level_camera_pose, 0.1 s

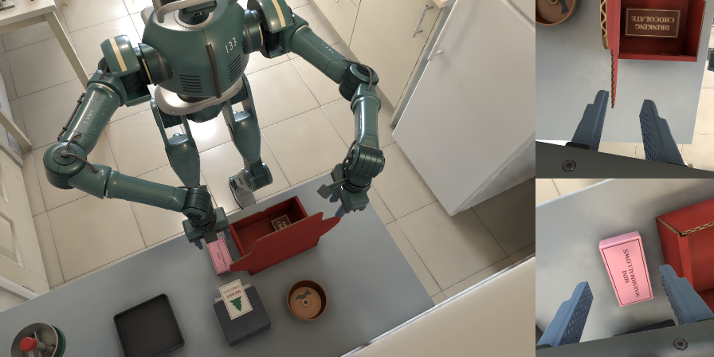R -131 1130 400, 10 99 -7, 93 -7 36, 68. L 195 989 443, -15 99 -6, -26 3 97, 33. Base. Camera 1217, 2 88 47, 100 -2 0
R467782350510599493593493536068 L549747361485599494474503597033 B500500500

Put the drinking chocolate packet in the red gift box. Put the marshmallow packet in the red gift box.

L551747358481598493462499593033
